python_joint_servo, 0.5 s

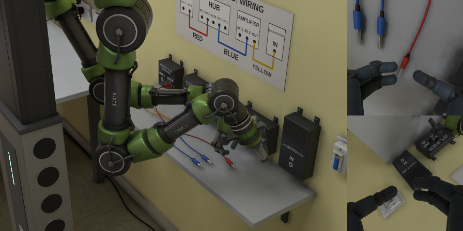R joints 42 -12 142 0 -98 -92, 410 -394 258, 72 22 -66, 23 82 53, 23, tips 0 -21 129, 12 19 131, -12 19 131. L joints -44 19 75 -29 -66 -124, 515 -144 50, 1 -8 -100, 100 9 0, 24, tips 0 21 130, 12 -20 131, -12 -20 131. Torso joints 682. Base. Camera -520 -1276 1070, 50 71 -50, 82 -57 1
right.servo_j([0.730, -0.205, 2.482, 0.006, -1.708, -1.607])
right.gripper.move(0.023)
right.move_thumb(0.000, -0.021, 0.129)
right.move_index(0.012, 0.019, 0.131)
right.move_middle(-0.012, 0.019, 0.131)
left.servo_j([-0.773, 0.340, 1.310, -0.513, -1.158, -2.161])
left.gripper.move(0.024)
left.move_thumb(0.000, 0.021, 0.130)
left.move_index(0.012, -0.020, 0.131)
left.move_middle(-0.012, -0.020, 0.131)
torso.move(0.682)
base.move(0.000, 0.000, 0.000)

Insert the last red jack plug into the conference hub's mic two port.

right.servo_j([0.729, -0.205, 2.482, 0.005, -1.709, -1.607])
right.move_index(0.012, 0.020, 0.131)
right.move_middle(-0.012, 0.020, 0.131)
left.servo_j([-0.774, 0.345, 1.306, -0.507, -1.157, -2.196])
left.move_index(0.012, -0.021, 0.131)
